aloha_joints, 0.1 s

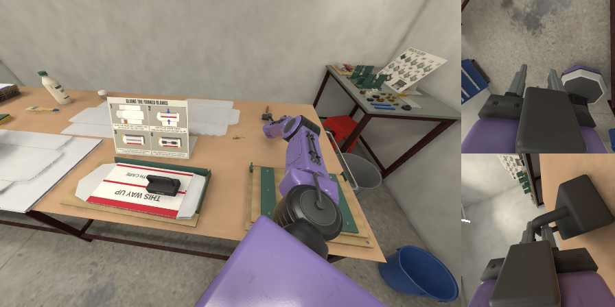R joints 98 70 19 48 20 68 32, 331 -920 915, -17 -97 -15, 16 12 -98, 17. L joints 126 51 39 103 -61 -93 69, 506 362 926, 2 35 -94, -3 -94 -35, 45. Torso joints 742. Base. Head -50 46. Camera 102 -63 1459, 45 -53 -72, -77 -64 0
[2.199, 0.884, 0.674, 1.801, -1.062, -1.617, 1.209, 0.48, 1.702, 1.214, 0.328, 0.846, 0.345, 1.190, 0.551, 0.19, 0.742, 0.000, 0.000, 0.000, -0.872, 0.803]

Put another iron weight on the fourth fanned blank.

[2.199, 0.887, 0.673, 1.802, -1.064, -1.615, 1.209, 0.48, 1.750, 1.229, 0.312, 0.867, 0.320, 1.203, 0.535, 0.00, 0.742, 0.000, 0.000, 0.000, -0.869, 0.804]
